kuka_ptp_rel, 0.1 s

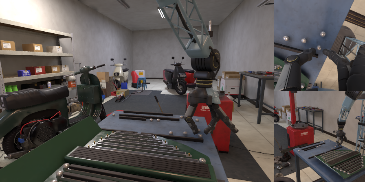R joints -14 96 -30 123 138 48 41, 352 -161 860, 0 0 -100, -99 -12 0, 21, tips 0 -24 176, 30 125 157, 0 21 178, -30 119 162. Torso joints 918. Camera 524 501 1142, 14 -97 -18, -99 -13 -2

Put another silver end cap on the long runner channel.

PTP_REL {A1 0.11, A2 0.38, A3 0.05, A4 -0.48, A5 0.04, A6 -0.05, A7 0.10}
GRIP(21.1)
SET_ring({ring_x 0.0, ring_y 1.1, ring_z -0.9})
